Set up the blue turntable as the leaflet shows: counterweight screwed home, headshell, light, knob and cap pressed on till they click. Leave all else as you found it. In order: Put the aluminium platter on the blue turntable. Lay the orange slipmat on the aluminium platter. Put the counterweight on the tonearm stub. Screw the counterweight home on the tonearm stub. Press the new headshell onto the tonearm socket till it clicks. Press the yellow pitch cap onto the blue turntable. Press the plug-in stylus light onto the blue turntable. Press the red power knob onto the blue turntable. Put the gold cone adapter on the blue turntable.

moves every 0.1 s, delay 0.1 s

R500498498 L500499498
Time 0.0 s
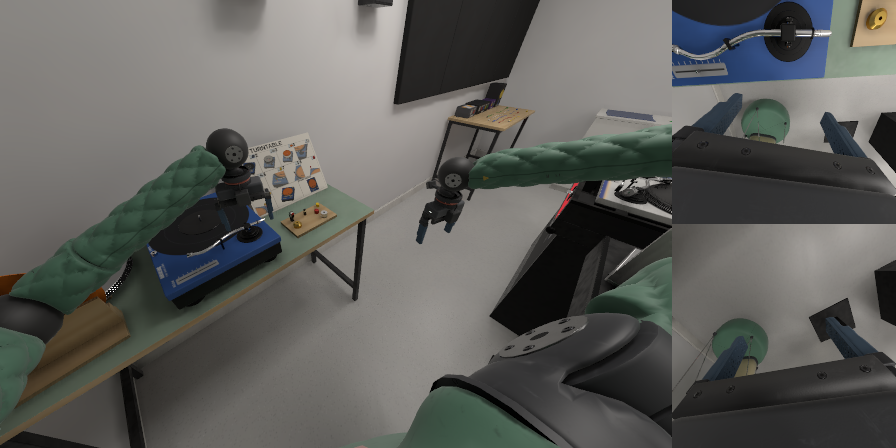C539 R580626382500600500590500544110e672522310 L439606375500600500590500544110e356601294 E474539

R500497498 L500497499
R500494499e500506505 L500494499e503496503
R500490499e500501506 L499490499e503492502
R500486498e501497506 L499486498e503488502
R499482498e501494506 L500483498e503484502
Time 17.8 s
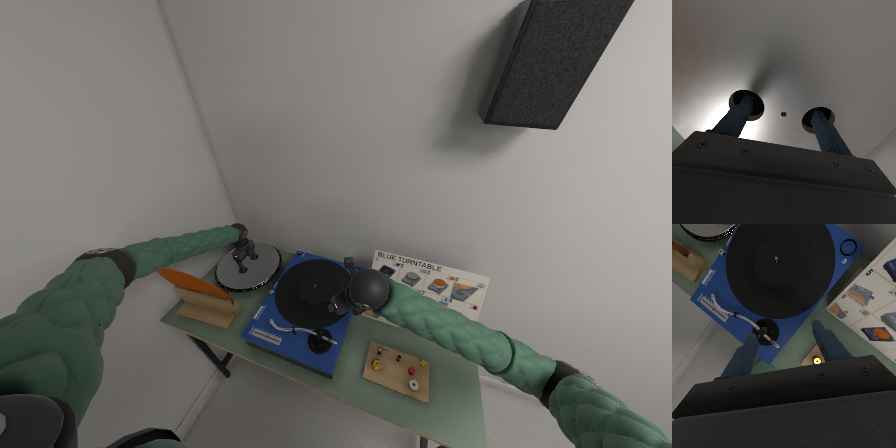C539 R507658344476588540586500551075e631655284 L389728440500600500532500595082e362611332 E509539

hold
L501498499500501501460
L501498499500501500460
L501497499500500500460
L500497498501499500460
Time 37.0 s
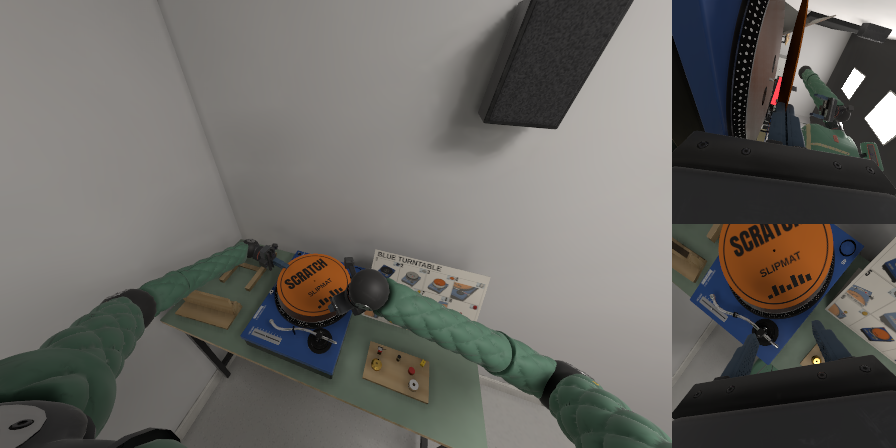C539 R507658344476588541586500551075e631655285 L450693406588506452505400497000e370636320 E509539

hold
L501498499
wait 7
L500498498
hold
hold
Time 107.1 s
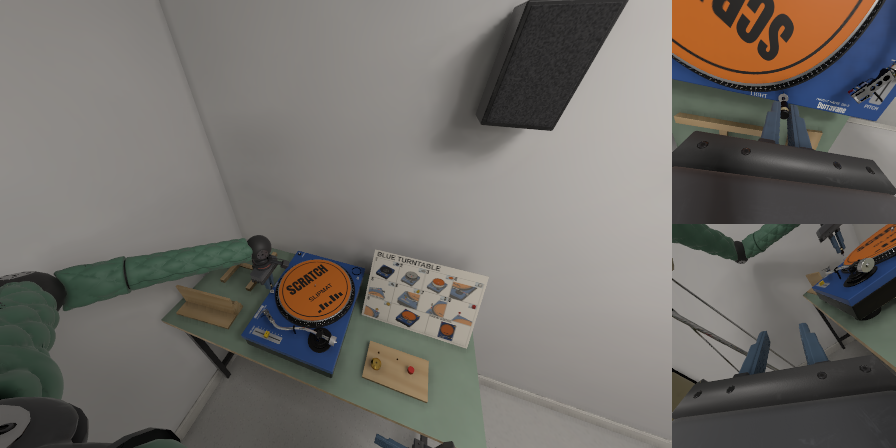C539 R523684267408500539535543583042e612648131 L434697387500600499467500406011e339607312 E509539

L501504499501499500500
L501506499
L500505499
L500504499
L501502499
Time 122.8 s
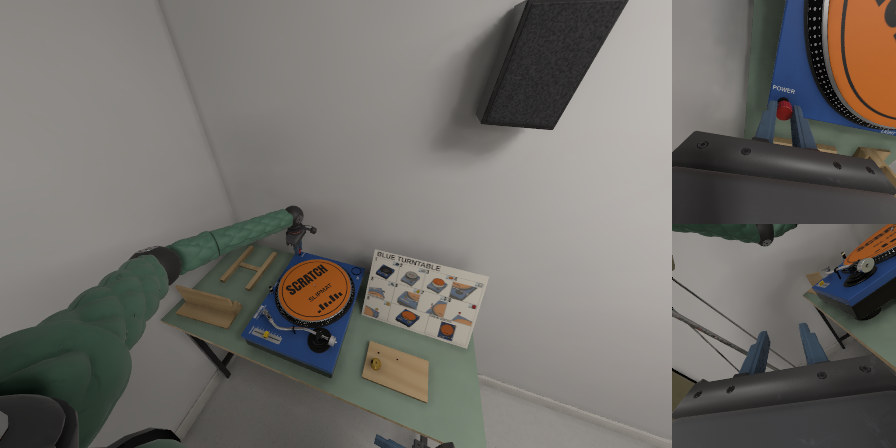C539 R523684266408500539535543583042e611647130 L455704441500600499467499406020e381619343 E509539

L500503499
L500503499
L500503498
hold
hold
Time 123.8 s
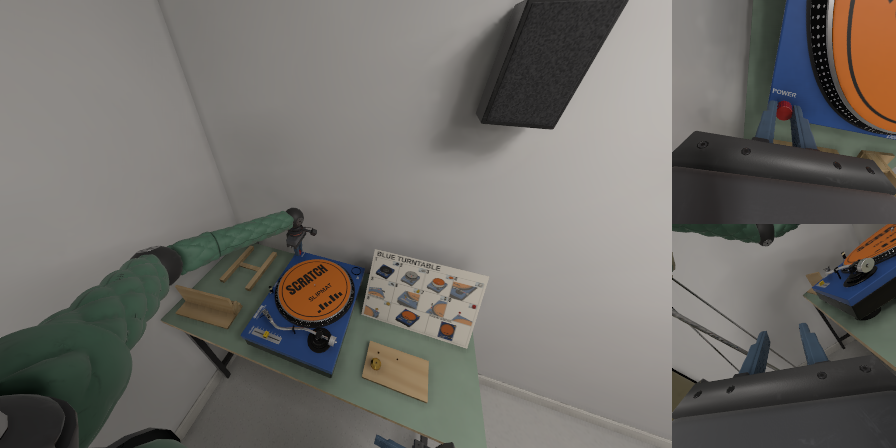C539 R523684266408500539535543583042e611647130 L455706442500600500467500406020e382619344 E509539

L500509498
L500510498
L500510498
hold
hold
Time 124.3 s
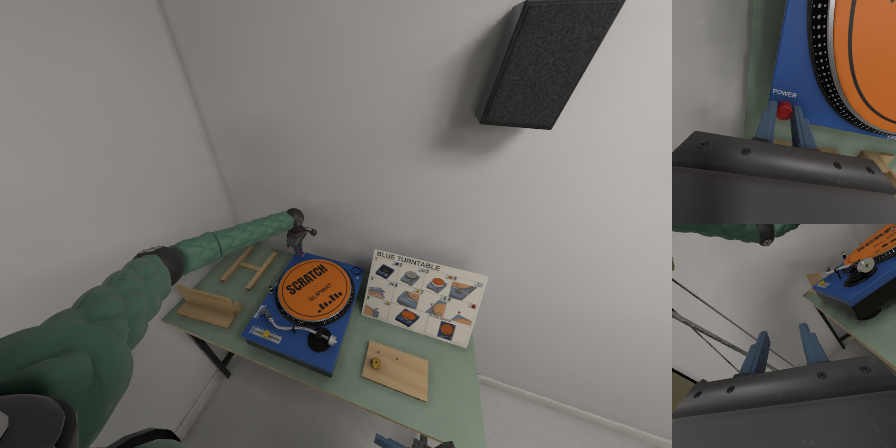C539 R523684267408500539535543583042e611648131 L455706443500600500467500406020e383620345 E509539

L500508498
L500506498
L500503498
L500500498
L500498498
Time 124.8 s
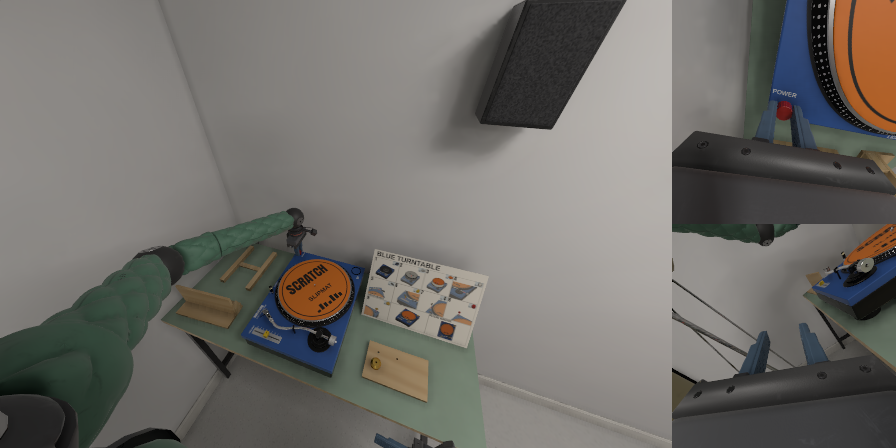C539 R523684267408500539535543583042e611648131 L455706442500600500467500406020e382619344 E509539

L500497498
hold
hold
L500497498500500500517
L500498498
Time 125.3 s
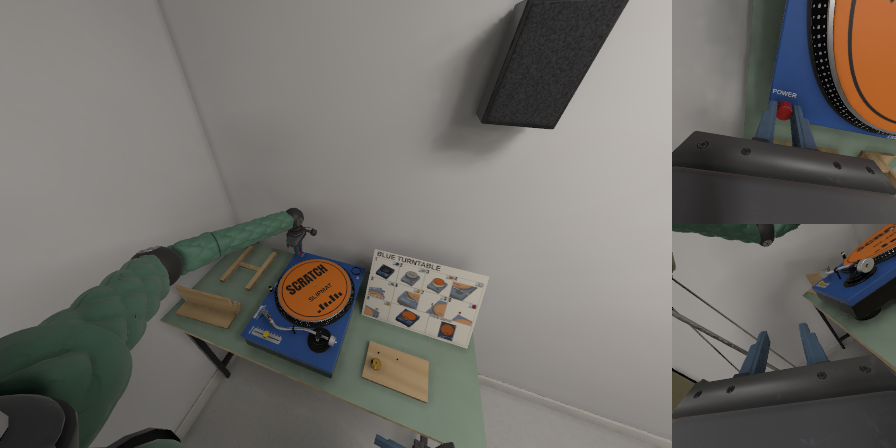C539 R523684266408500539535543583042e611647129 L455706442500600500467500406022e382619343 E509539

hold
hold
L501494499
L501489499
L500486499
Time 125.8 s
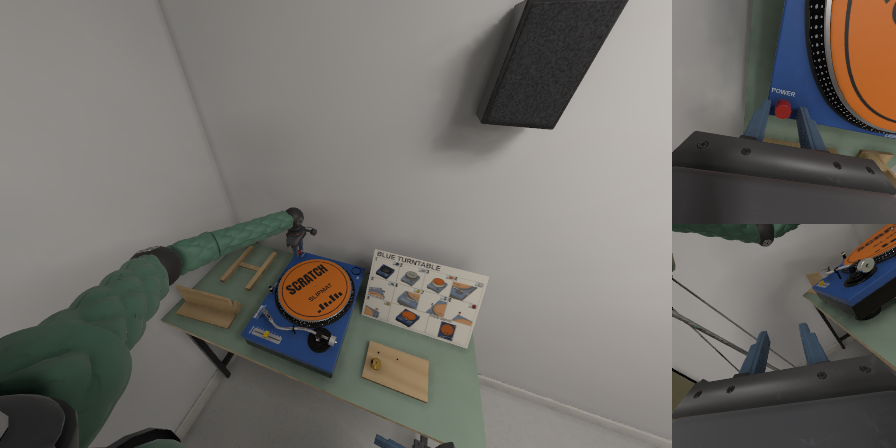C539 R523684266408500539535543583042e611647130 L455704442500600500467500406037e381618344 E509539

L500485498
L502484496
L504483494500499500500
L508483489500498500500
L512482483500497501523
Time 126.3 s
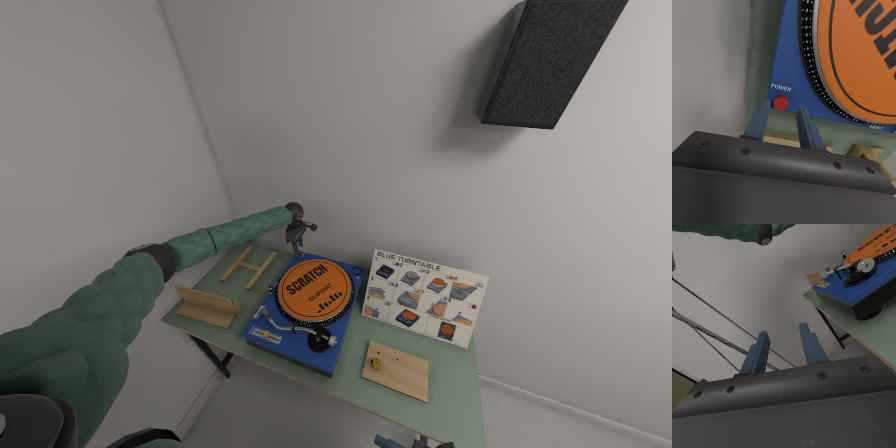C539 R523684266408500539535543583042e611647130 L457696439500600500469500405037e378616343 E509539

L517480476500497500500
L522479469500496500500
L526480463500495500500
L529482460500495500500e498500498
L530486457499495500500e500501499
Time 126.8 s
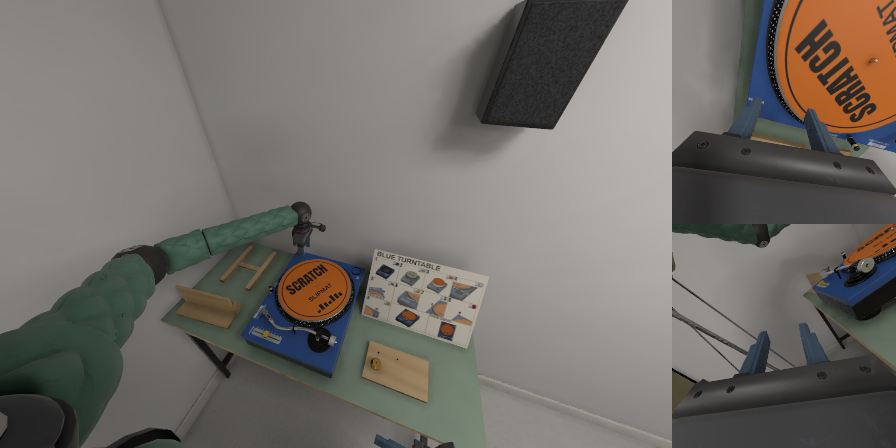C539 R523684266408500539535543583042e611647130 L469686422500600500477500403060e374615341 E509539

L531490456499495500500
L532494454499495500500
L533495455500495500500
L532497455500495500500
L532500455499495500500
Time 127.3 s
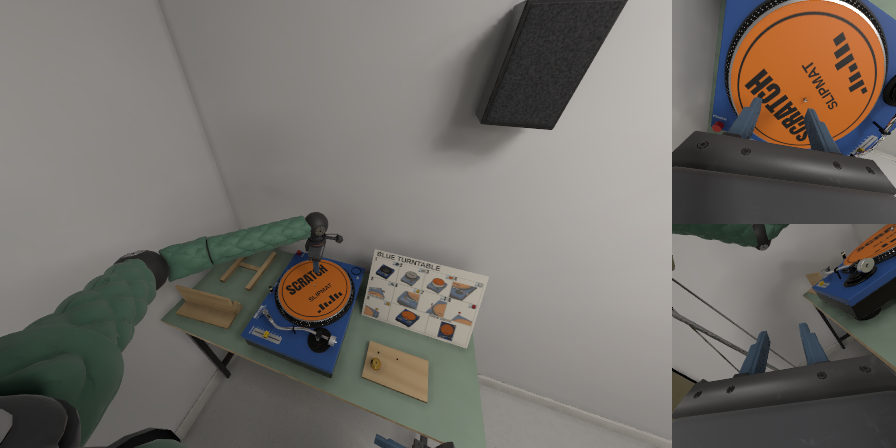C539 R523684266408500539535543583042e611647130 L487683398500600500486500401060e376620339 E509539

L532502454499495500500
L531504455500495500500
L532506454500495500500
L530507457500495500500
L531510455500495499500
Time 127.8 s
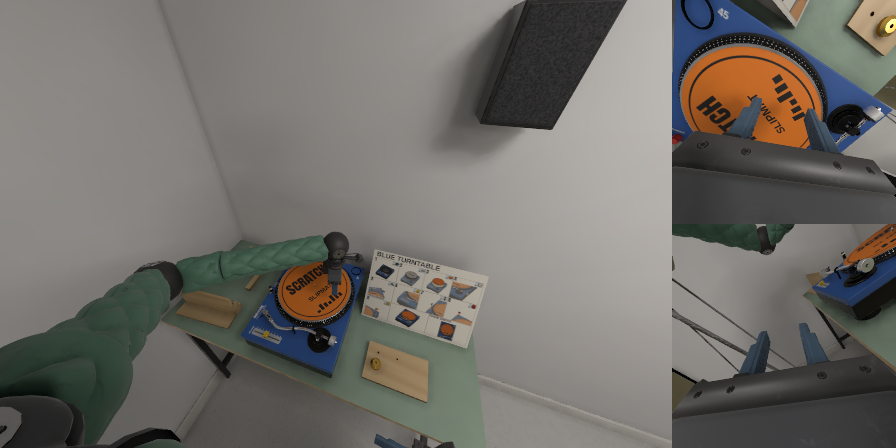C539 R523684267408500539535543583042e611648130 L504686374499600500496500400060e384630338 E509539

L531511455500495499500e522520497
L530514457499495500500e524520497
L530516458500495500500e526523495
L529519458500495500500e526525492
L527521459500495500500e526525490
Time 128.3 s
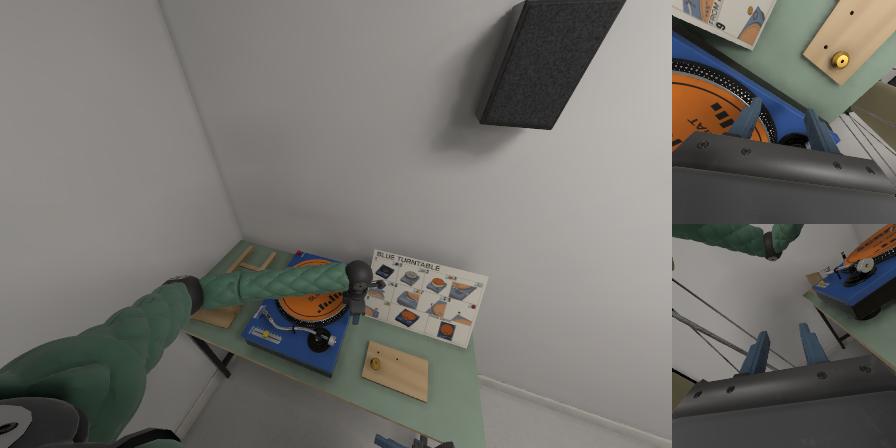C539 R522684267408500539535543583042e611648131 L521695350500600500506500400060e396642335 E509539

L526525461500495500500e525525488
L524529464500495500500e524525486
L521530468500495500500e521523485
L518529473500495499500e518521486
L513525479500496499500
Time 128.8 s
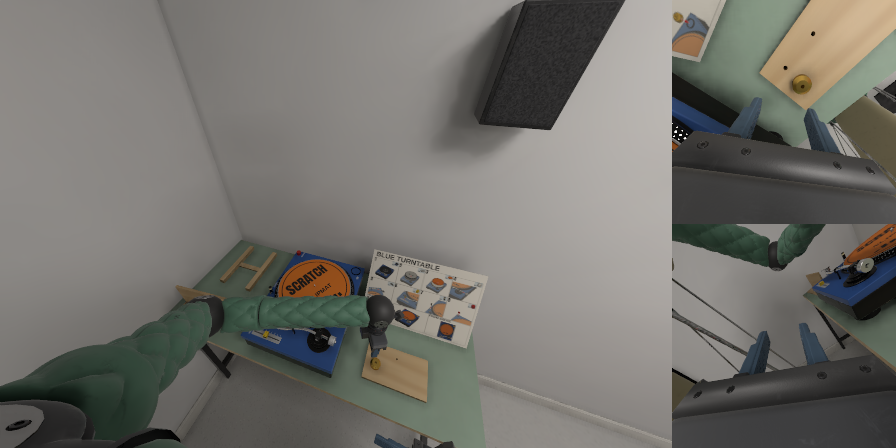C539 R522684267408500539535543583042e610648131 L534711332500600500516500401060e408656328 E509539

L509522484500497500500
L506514491
L503509494
L500504497
hold
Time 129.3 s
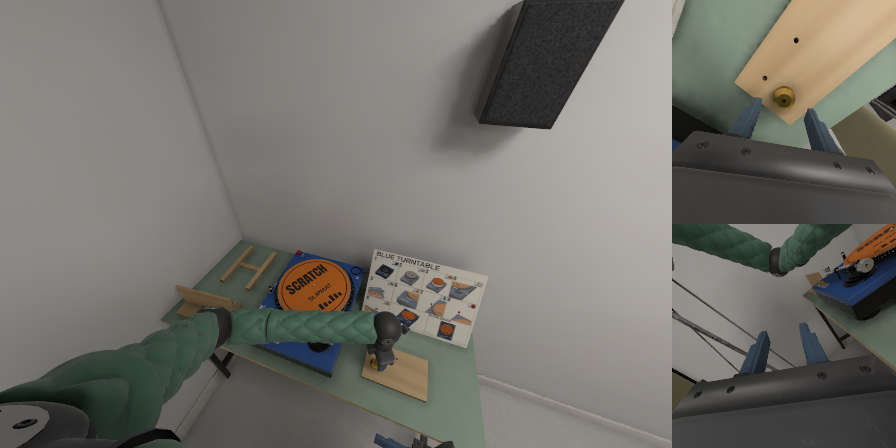C539 R522684267408500539535543583042e611648131 L537719327499600500518500402060e412660325 E509539

hold
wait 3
L497499500
hold
hold
hold
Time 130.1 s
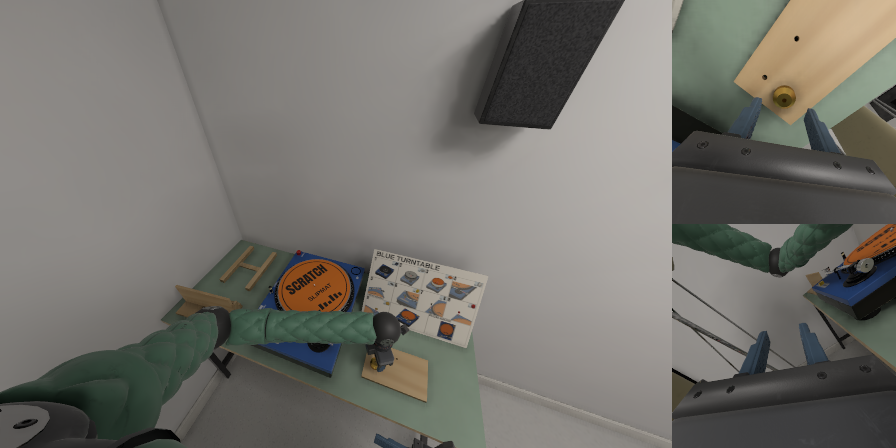C539 R522684267408500539535543583042e611648131 L537719327500600500518500402060e411660325 E509539

L499499499500499500500
hold
hold
L499501499
L499504499500500499500
L499510499
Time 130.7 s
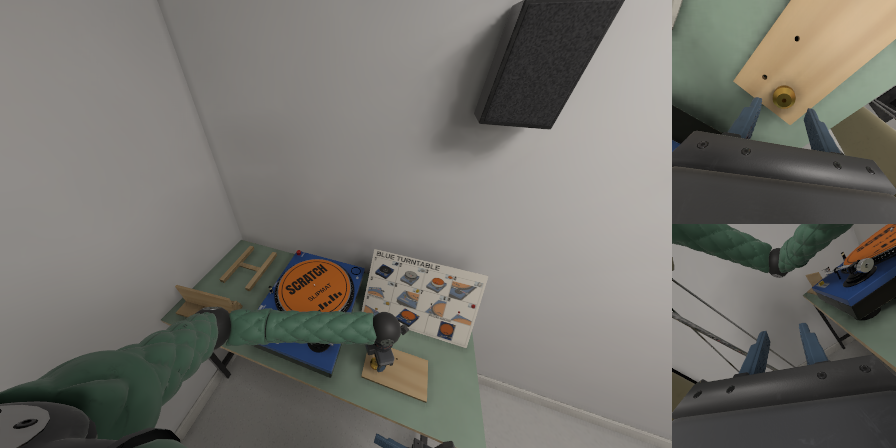C539 R522684267408500539535543583042e610648131 L537720327500600500519500402060e411660324 E509539

L498514499
L499515498
L499514499
L499510499
L499506499
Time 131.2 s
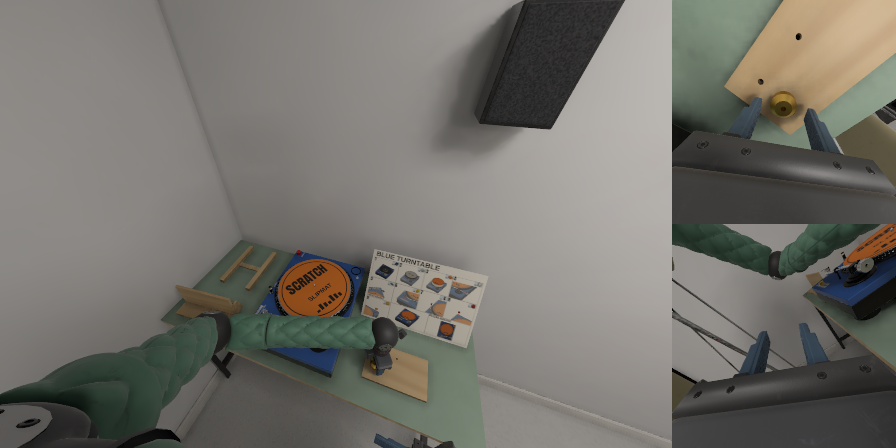C539 R522684267408500539535543583042e611648131 L536728327500600500519500402060e411662322 E509539

L499502500
hold
hold
L499499499500500500460
L499499499500500500460
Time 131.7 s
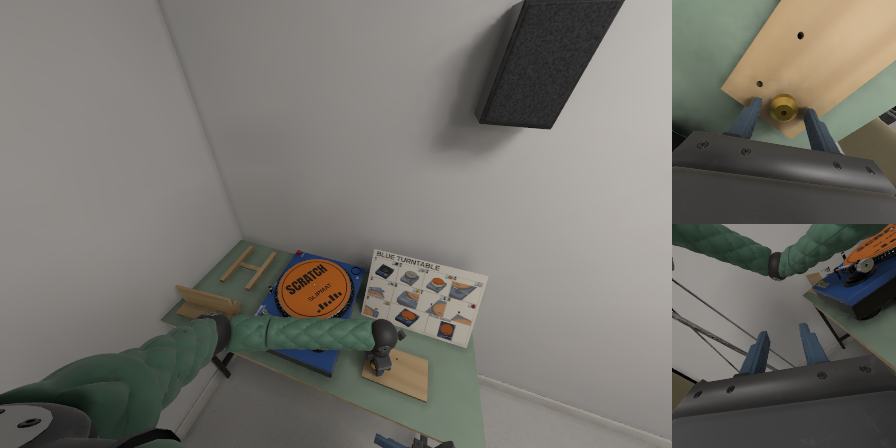C539 R522684267408500539535543583042e611648131 L536729327500600500519500402057e411662321 E509539

L499499499500500500460
L499498499501500500463
hold
hold
L499499500
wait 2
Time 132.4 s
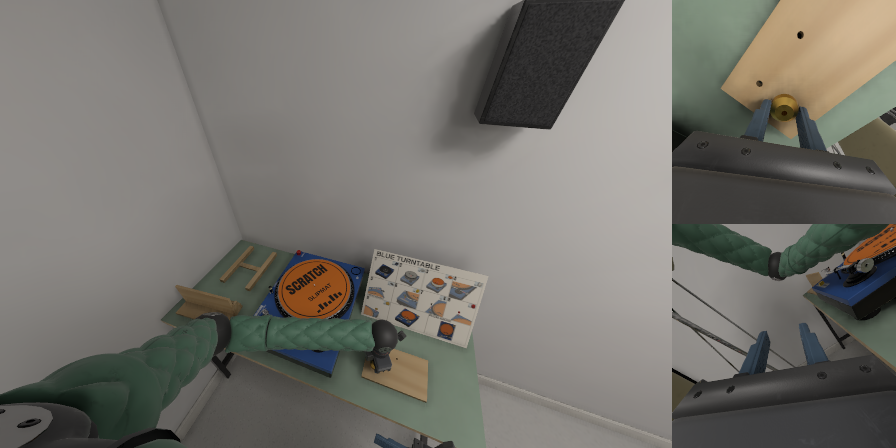C539 R522684267408500539535543583042e611648131 L536729327500600500519500402036e411662321 E509539

hold
L499494499
L499490499
L499486499
L499484499
L498482498
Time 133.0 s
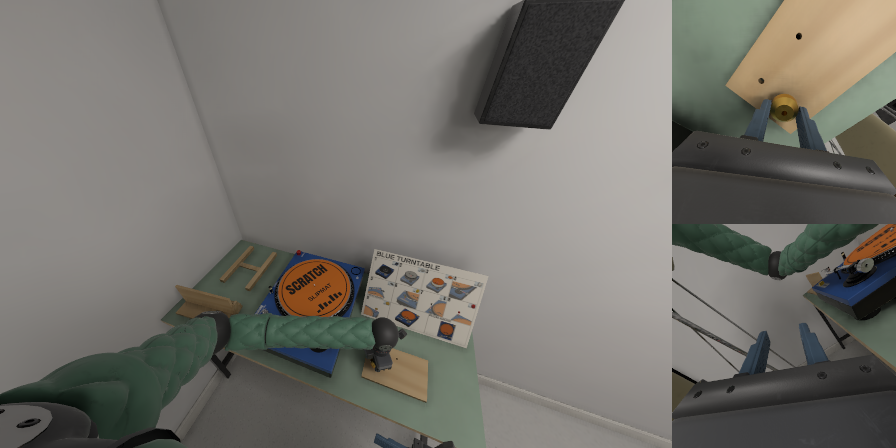C539 R522684267408500539535543583042e611648131 L536723327500600500519500402036e411661323 E509539

L497482496
L495479494
L493476494
L491468494e492490508
L489462495
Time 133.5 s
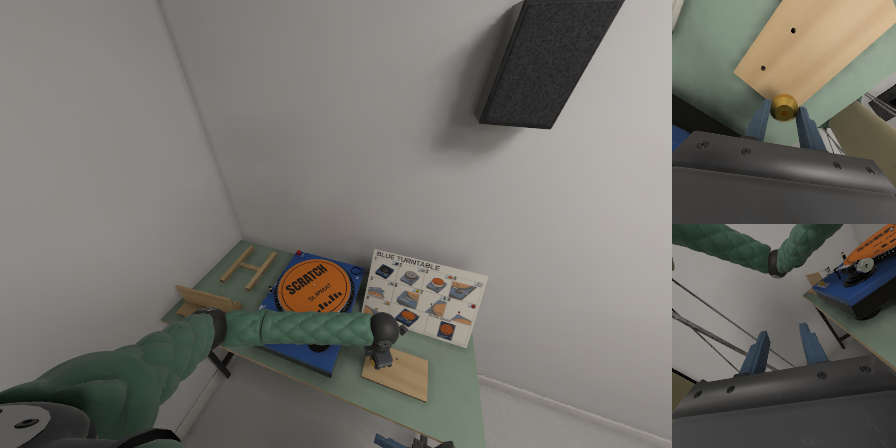C539 R522684267408500539535543583042e610648131 L534711324500600500519500402036e408658325 E509539

L487457499
L485454504499501500500
L485456512
L486460520500502500500
L486465528500504500500
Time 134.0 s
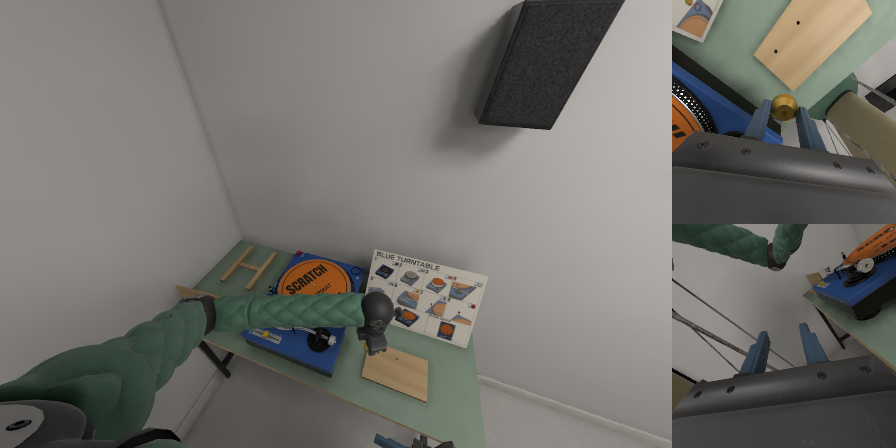C539 R522684267408500539535543583042e611648131 L526686331500600500516500401036e402650331 E509539

L487470535500505500500
L489476541500506500500
L490482545500507500500
L492489548500508500500
L493495548500508500500
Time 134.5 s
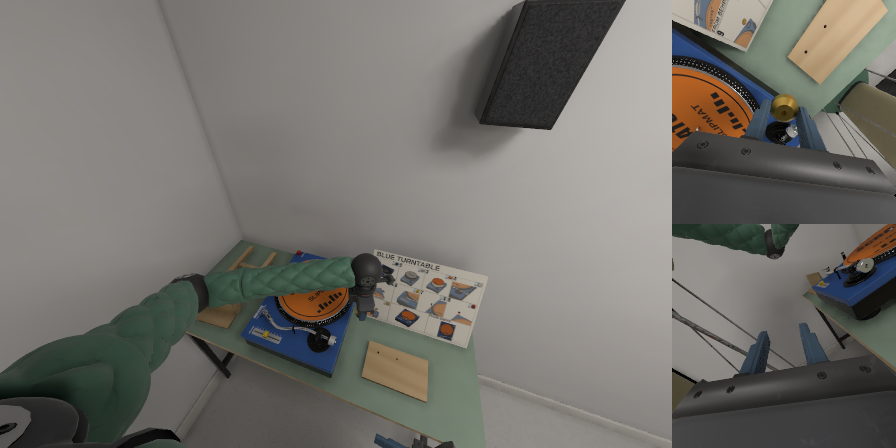C539 R523684267408500539535543583042e611648131 L521677352500600499505499400036e397638340 E509539

L494499550501508500500
L496503549501508500500
L498507549501508500500
L500511548501508499500e508488512
L501514547501508499500
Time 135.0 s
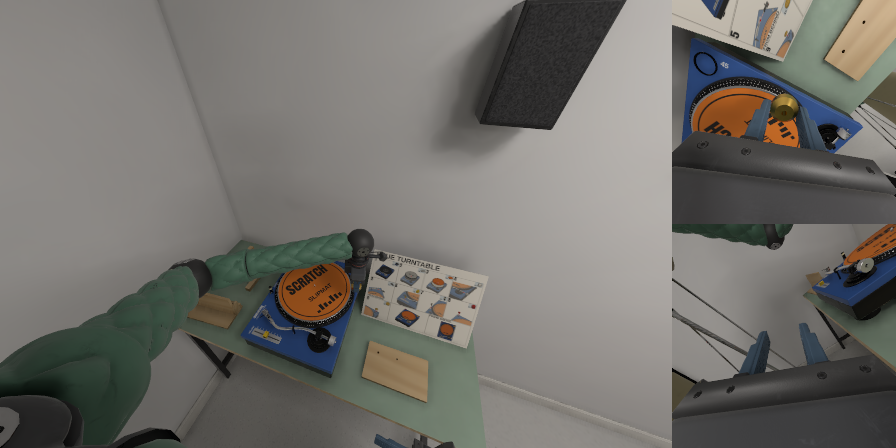C539 R522684267408500539535543583042e611648130 L520681380500600499489500401036e399630346 E509539

L501517545500507500500
L502520544500508500500
L504523543501508500500
L504524539501507500500
L505522533501507500500
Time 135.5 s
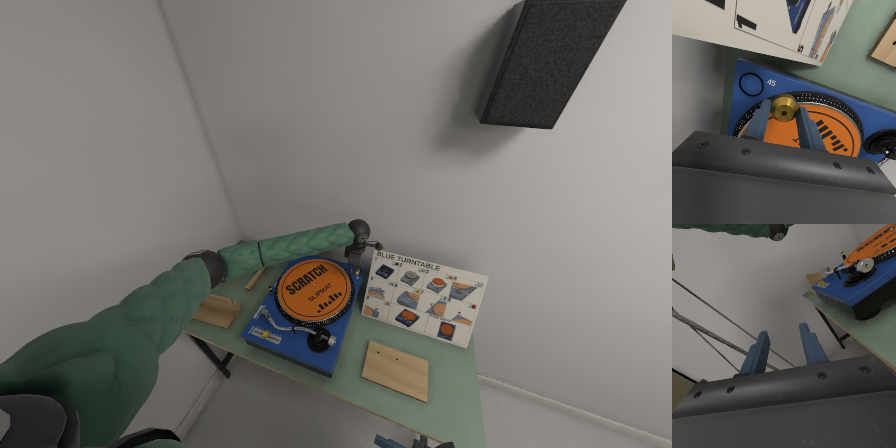C539 R522684266408500539535543583042e611647130 L522693404500600499475499403036e408628350 E509539

L504518527501506499500
L504515520501504499500
L502510513501503500500
L501505507
L500501503
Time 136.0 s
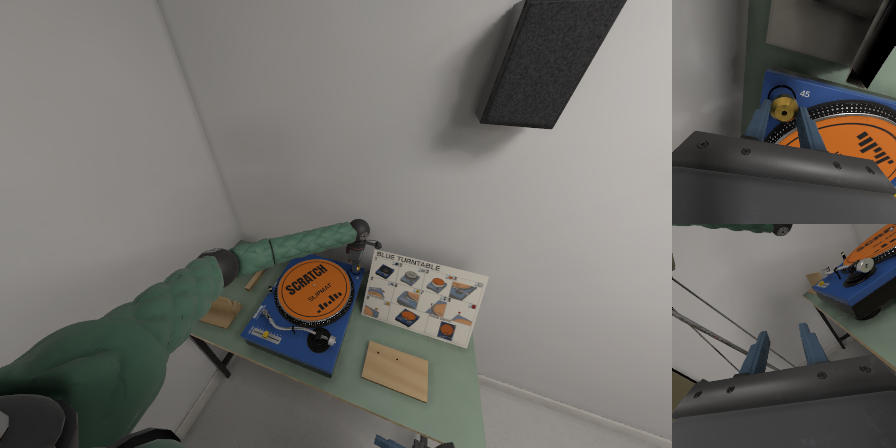C539 R522684266408500539535543583042e610647130 L523700415500600500467500405036e415629352 E509539

L499500500
hold
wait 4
L499500499
L499502498
L499505498
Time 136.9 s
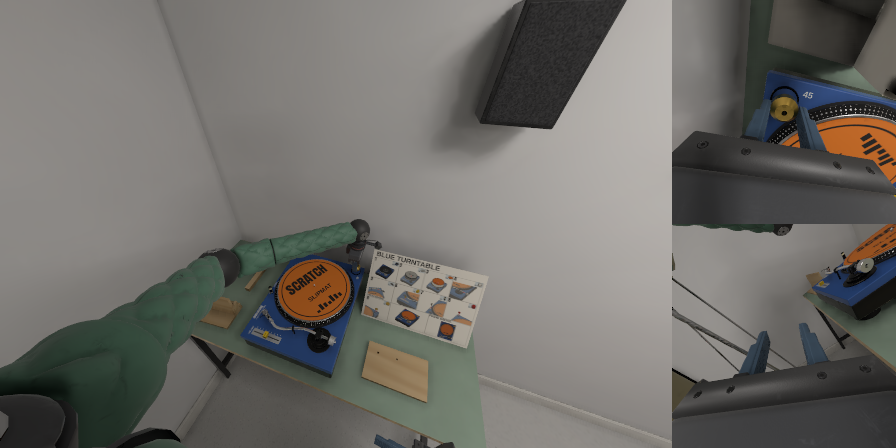C539 R522684266408500539535543583042e610647130 L523701415500600500468500405036e416629352 E509539

L499506499
L499506499500501500500
L499505499
L499505499
L499504499
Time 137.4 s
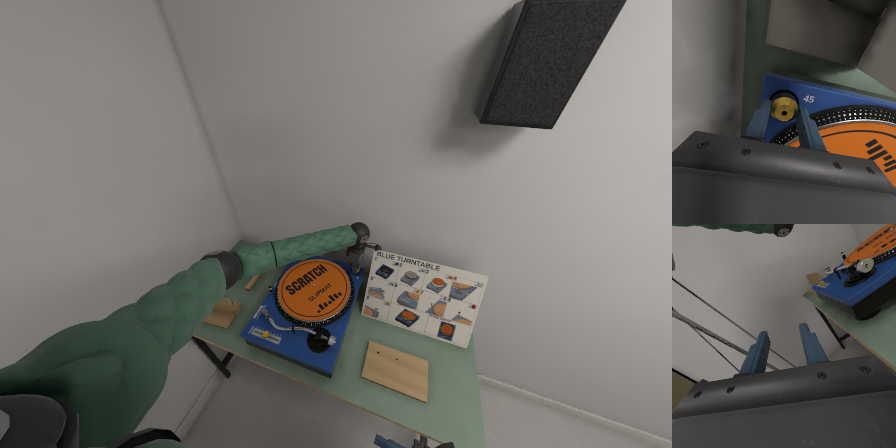C539 R522684266408500539535543583042e610647130 L523705415500600500467500406036e417631351 E509539

hold
L499500499
hold
hold
L499500499500500500514
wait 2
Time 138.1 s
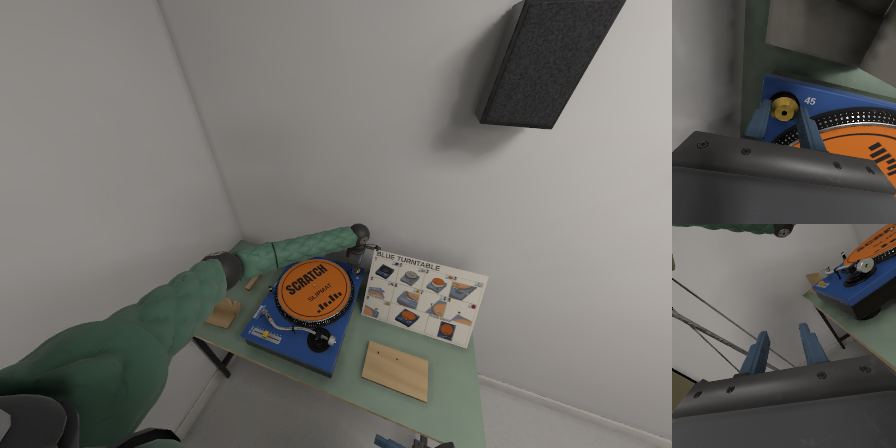C539 R522684266408500539535543583042e610647130 L523706415500600500467500406045e417631351 E509539

hold
hold
hold
L499496499
L499492499
L499489499
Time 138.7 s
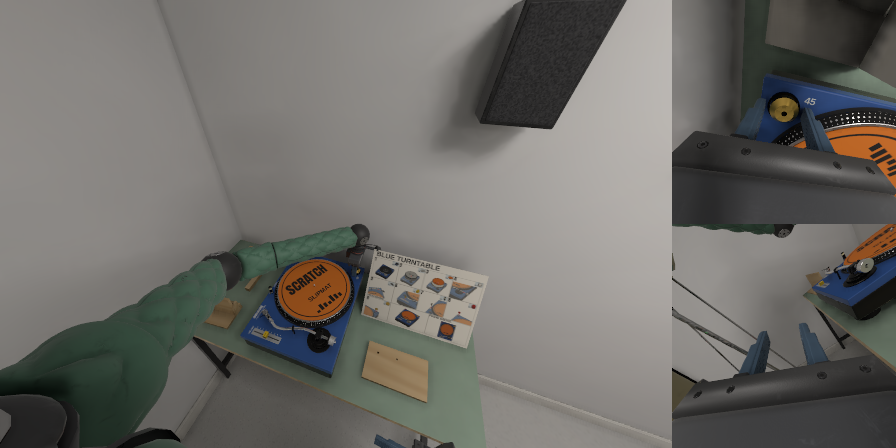C539 R522684266408500539535543583042e610647130 L524706415500600500467500406050e417631351 E509539

L498486499
L497484499e497492504
L495483498
L490484495500500499509
L485486491
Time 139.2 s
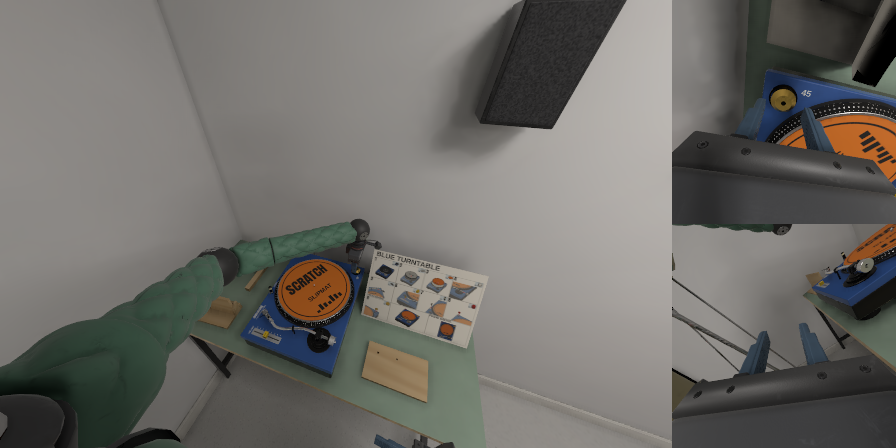C539 R522684266408500539535543583042e610647130 L522699414500600500467500406050e412627352 E509539

L478484487500500500500
L470482484
L464480481
L460481479
L457483478
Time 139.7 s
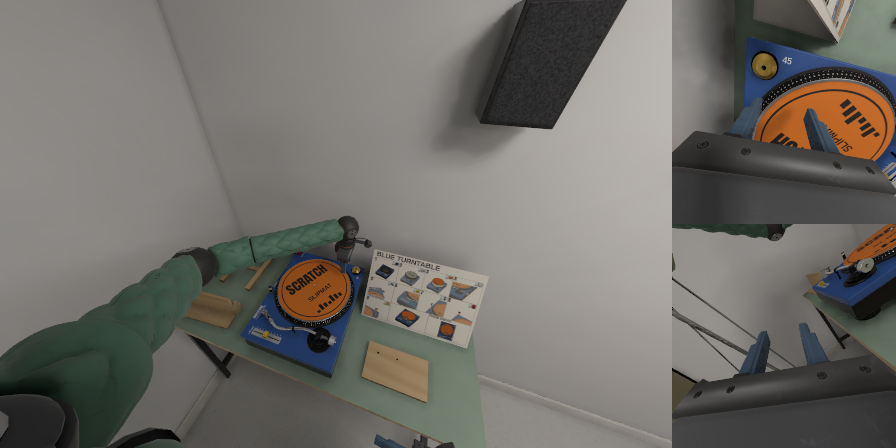C539 R522684266408500539535543583042e611647130 L508690406500600500467500406059e393624347 E509539

L455485477
L455487476
L456489476e458487481
L456490476
L455491477
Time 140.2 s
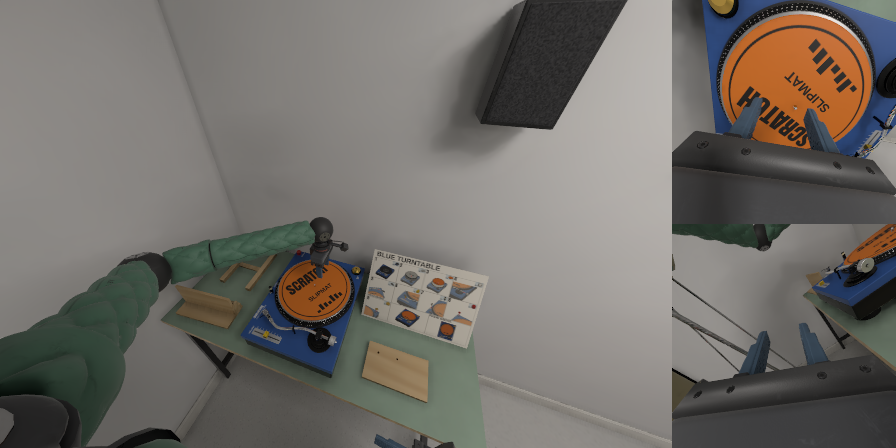C539 R523684266408500539535543583042e611647130 L483683394500600500467501406059e368618336 E509539

L455493476
L454494475
L456495475
L456496476
L455497476
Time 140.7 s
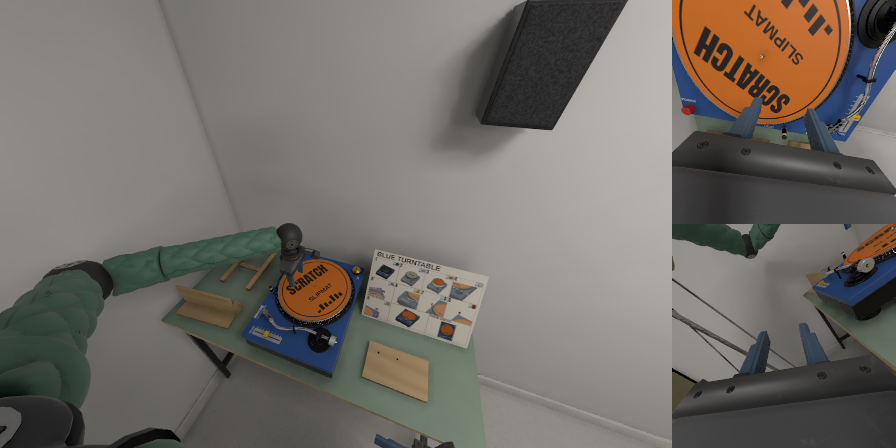C539 R523684267408500539535543583042e611648131 L458680381501600500467500406059e346609319 E509539

L457498476
L457500476
R501499499 L460502478
L467503481
L474503485
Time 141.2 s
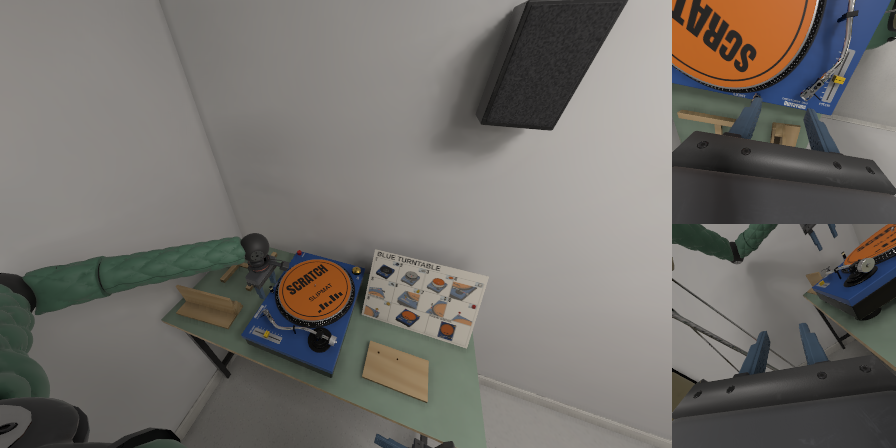C539 R523684267408500539535543583042e612648131 L434681368500600500467500406059e330598303 E509539

L482502489
L489501493
L494500496
L498500498
hold
